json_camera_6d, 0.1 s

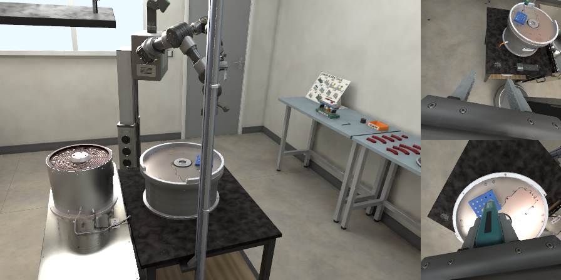R -4 -49 1627, -6 92 40, -30 36 -88, 34. L 69 -427 2223, 6 96 -28, -98 1 -18, 60. Base. Camera 1711, 6 -92 -39
{"right": {"position": [-0.004, -0.049, 1.627], "rotation": [0.951, 0.172, -0.257, -0.303, 0.362, -0.881], "gripper": 0.034}, "left": {"position": [0.069, -0.427, 2.223], "rotation": [0.170, -0.284, -0.944, -0.984, 0.011, -0.180], "gripper": 0.060}, "base": [0.000, 0.000, 0.000]}

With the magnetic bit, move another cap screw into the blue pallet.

{"right": {"position": [-0.012, -0.067, 1.615], "rotation": [0.951, 0.171, -0.257, -0.303, 0.361, -0.882], "gripper": 0.000}, "left": {"position": [0.069, -0.428, 2.223], "rotation": [0.170, -0.285, -0.943, -0.983, 0.012, -0.181], "gripper": 0.060}, "base": [0.000, 0.000, 0.000]}
